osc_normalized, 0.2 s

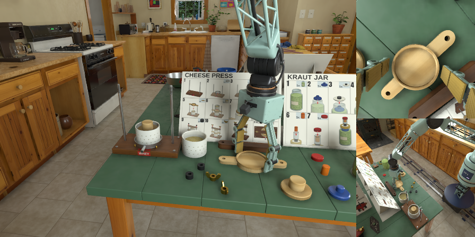R 860 -425 26, -1 0 -100, 79 61 0, 128. Base. Camera 132 -280 491, 90 15 -40, 16 -99 -2

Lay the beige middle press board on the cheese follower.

[-0.001, 0.000, -0.021, 0.000, 0.000, 0.000, -0.45, 0.000, 0.000, 0.000]
